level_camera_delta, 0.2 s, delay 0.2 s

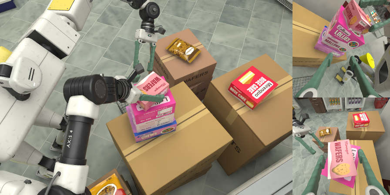R -14 726 479, 51 71 49, 69 0 -72, 115. L -38 828 664, -13 56 -82, -81 -54 -24, 60. Camera 1582, -2 86 52, 100 3 0

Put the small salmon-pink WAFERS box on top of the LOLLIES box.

R515431498500500500500 L500500500
